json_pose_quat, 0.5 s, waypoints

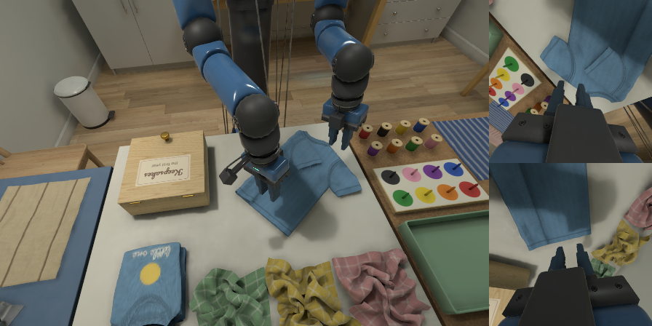R 582 -51 117, 15 12 -98, 75 63 19, 25. L 456 171 118, 14 12 -98, -75 -63 -19, 26. Base. Camera 840 -125 609, -58 4 -81, 12 99 -4
{"right": {"position": [0.582, -0.051, 0.117], "rotation": [0.041, 0.420, 0.902, 0.088], "gripper": 0.025}, "left": {"position": [0.456, 0.171, 0.118], "rotation": [0.086, -0.902, 0.421, -0.040], "gripper": 0.026}, "base": [0.000, 0.000, 0.000]}

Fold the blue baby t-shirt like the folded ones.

{"right": {"position": [0.633, -0.009, 0.129], "rotation": [0.000, 0.422, 0.906, 0.000], "gripper": 0.028}, "left": {"position": [0.542, 0.213, 0.130], "rotation": [0.000, -0.906, 0.424, -0.002], "gripper": 0.030}}
